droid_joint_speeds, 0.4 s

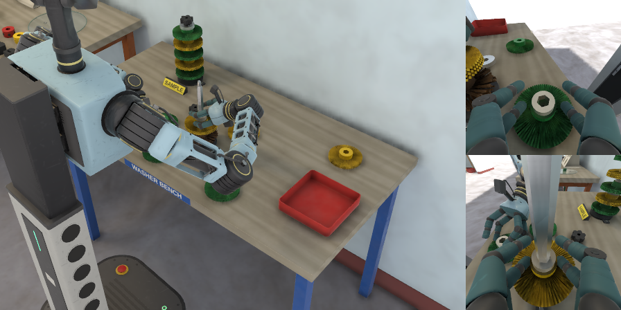R joints 39 30 -51 83 105 -66 15, 468 6 120, -14 87 -47, 99 15 0, 35, tips 19 -26 131, 19 25 131, -19 28 132, -19 -28 131. L joints 53 56 -94 100 138 -46 -15, 334 69 48, -24 -85 -47, -96 28 0, 56, tips 19 36 131, 19 -36 131, -19 -35 131, -19 36 131. Torso joints 673. Base. Camera -528 -1114 1244, 54 53 -66, 69 -72 0

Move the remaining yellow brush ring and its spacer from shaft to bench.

[0.24, 0.11, 0.11, 0.35, 0.05, -0.13, 0.49, 0.68, 0.000, 0.000, 0.000, 0.000, 0.000, 0.000, 0.000, -0.003, -0.002, 0.000, 0.003, -0.001, 0.20, 0.12, 0.17, -0.07, 0.09, -0.33, 0.14, 0.76, 0.000, -0.026, -0.005, 0.000, 0.038, -0.006, 0.000, 0.038, -0.006, 0.000, -0.037, -0.006, 0.000, 0.000, 0.000, 0.000]
